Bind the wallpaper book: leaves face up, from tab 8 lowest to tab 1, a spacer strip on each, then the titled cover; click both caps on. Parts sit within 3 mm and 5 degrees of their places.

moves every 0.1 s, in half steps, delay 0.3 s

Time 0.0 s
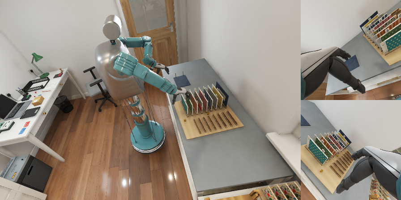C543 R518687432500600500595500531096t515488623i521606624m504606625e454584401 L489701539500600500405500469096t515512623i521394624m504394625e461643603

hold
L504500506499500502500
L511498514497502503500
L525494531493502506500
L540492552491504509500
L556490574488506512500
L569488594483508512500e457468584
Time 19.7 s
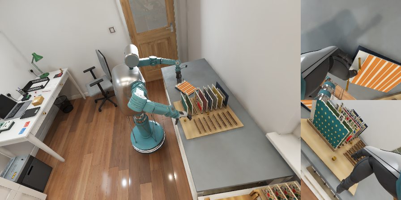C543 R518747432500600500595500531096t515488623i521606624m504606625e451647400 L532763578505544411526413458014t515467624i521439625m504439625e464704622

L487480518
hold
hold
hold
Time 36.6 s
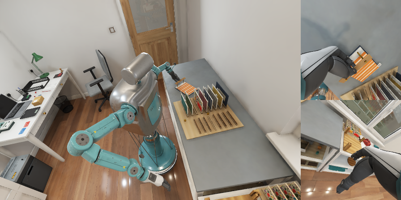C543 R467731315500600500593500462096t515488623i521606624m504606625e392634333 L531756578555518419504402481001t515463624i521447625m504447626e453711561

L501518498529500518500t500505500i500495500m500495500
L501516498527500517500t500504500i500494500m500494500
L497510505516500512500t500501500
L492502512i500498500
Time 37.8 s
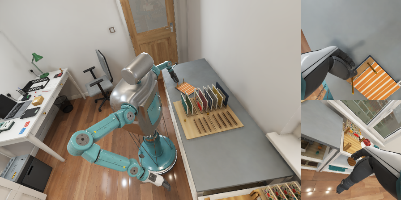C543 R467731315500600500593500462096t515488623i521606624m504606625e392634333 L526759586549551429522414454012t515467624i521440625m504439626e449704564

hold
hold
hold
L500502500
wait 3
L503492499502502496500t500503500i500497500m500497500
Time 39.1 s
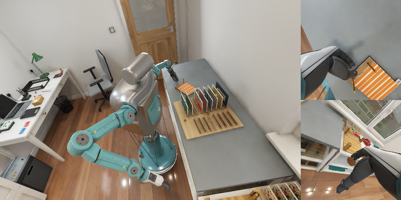C543 R467731315500600500593500462096t515488623i521606624m504606625e392634333 L527757585548550428517414452017t515469624i521437625m504437626e448704564

L562444460511532457500
L568456452510534454500
L574474444510534454500
L578488437510532454500
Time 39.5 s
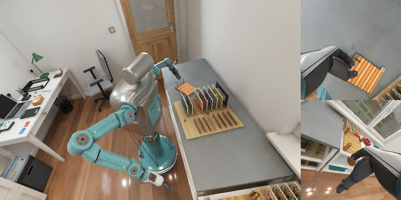C543 R467731315500600500593500462096t515488623i521606624m504606625e392634333 L536745580546544423488417445018t514470624i521437625m504436626e450706563

L578502430509532451500
L578510426509532451500
L579516420509532451500
L580520413509530451500
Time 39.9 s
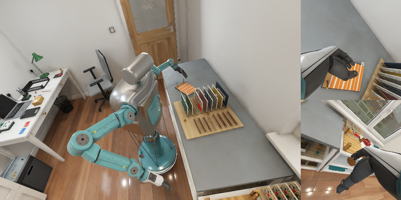C543 R467731315500600500593500462096t515488623i521606624m504606625e392634333 L552740567539536415449432447018t514470624i521437625m504436626e457715558

L579524409509528451500
L578524408509528451500
L574524411508526453500
L567522416509524458500
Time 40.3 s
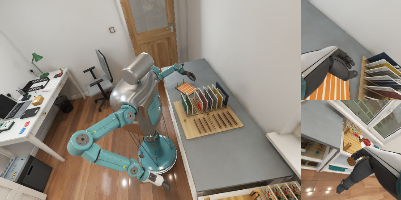C543 R467731315500600500593500462096t515488623i521606624m504606625e392634333 L568743549530529409418460459018t514470624i521437625m504436626e470725550

L554518426507520466500
L540516437505514474500
L525512454503508484500
L515508472502504492500
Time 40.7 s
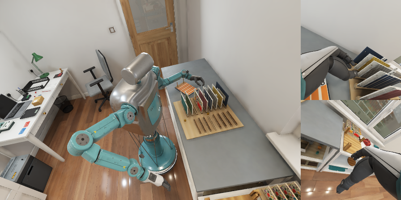C543 R467731315500600500593500462096t515488623i521606624m504606625e392634333 L583747531522526406404491475018t514470624i521437625m504436626e485731539

L507504485
hold
hold
hold
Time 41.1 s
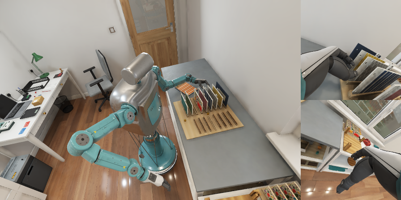C543 R467731315500600500593500462096t515488623i521606624m504606625e392634333 L588750522519526405402502481018t514470624i521437625m504436626e490732535

L501504487t501497500i500503500m500504500
L503508475t501495500i500505500m500506500
L506508468i500505500
L507508470t500496500i500506500m500506499
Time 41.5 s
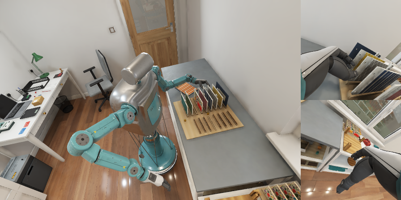C543 R467731315500600500593500462096t515488623i521606624m504606625e392634333 L588750521519526405402501481018t515469624i521437625m504437626e490732534

L503506479t500496500i500506500m500506499
L501504489t500496500i500506500m500506500
L500502496t500496500i500506499m500505500
Lt500499500i500503500m501500500
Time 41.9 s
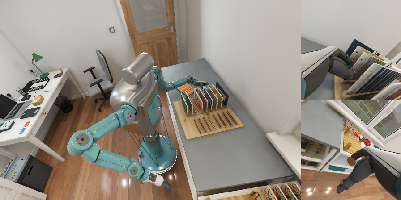C543 R467731315500600500593500462096t515488623i521606624m504606625e392634333 L589751515519526405402502481005t515464624i521444626m504445625e490734531

Lt501486495i499510496m501504497
Lt503471486i498518491m501509494
Lt505462477i497525485m501514492
Lt505463478
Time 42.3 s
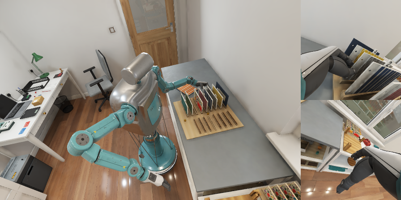C543 R467731315500600500593500462096t515488623i521606624m504606625e392634333 L589752515519526405402502480000t515462624i521448626m504447625e490734531

Li497526486m502514493
hold
hold
L502490501
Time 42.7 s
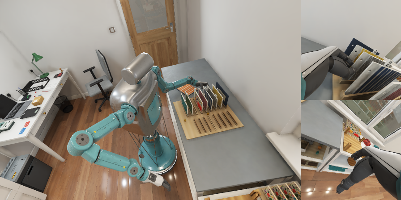C543 R467731315500600500593500462096t515488623i521606624m504606625e392634333 L589752515519526405402502480000t515460623i521449625m501448625e490734531

L503474499
L502444501
L501422503
L500414504498500499500
L497418507494498499500
